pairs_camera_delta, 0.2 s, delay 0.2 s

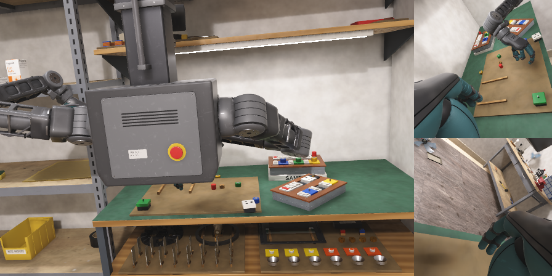R -80 177 1328, -10 94 34, -65 20 -73, 57, tips 15 11 125, 23 83 125, 6 83 126, -10 40 66. L -469 -29 1334, 7 97 22, -91 15 -38, 96, tips 15 12 123, 21 -106 124, 4 -106 125, -13 -107 122. Base. Camera 538, -8 -97 -21

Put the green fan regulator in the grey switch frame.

R: position x=-86 y=+6 z=-3 rotation rx=+0.8 ry=-18.0 rz=-1.0 grip=-1 thumb thumb_x=+0 thumb_y=+0 thumb_z=+0 index index_x=+0 index_y=+0 index_z=+0 middle middle_x=+0 middle_y=+0 middle_z=+0 ring ring_x=+0 ring_y=+0 ring_z=+0 | L: position x=+0 y=+0 z=+0 rotation rx=+0.0 ry=+0.0 rz=-0.1 | base forward=+0 left=+0 turn_left=+0.0
